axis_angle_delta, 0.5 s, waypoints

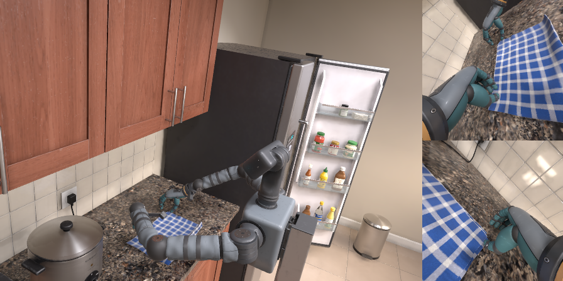R 602 -234 935, 22 8 -97, 91 33 24, 41, tips 15 19 124, 21 75 125, 4 75 125, -13 76 122, -27 77 109. L 552 41 977, 2 -4 -100, -47 88 -5, 8, tips 15 -35 125, 21 -59 125, 4 -58 125, -13 -59 122, -28 -61 109. Camera -118 1004 1886, 37 -86 -35, -89 -43 14

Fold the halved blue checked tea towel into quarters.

right position: -0.1 0.0 -0.6; rotation: -0.83 0.35 -0.43 0.1; gripper: 4.1; thumb: 0.0 0.0 0.0; index: 0.0 0.0 0.0; middle: 0.0 0.0 0.0; ring: 0.0 0.0 0.0; little: 0.0 0.0 0.0
left position: 0.0 0.0 0.0; thumb: 0.0 0.1 0.0; index: 0.0 0.0 0.0; middle: 0.0 0.0 0.0; little: 0.0 0.0 0.0
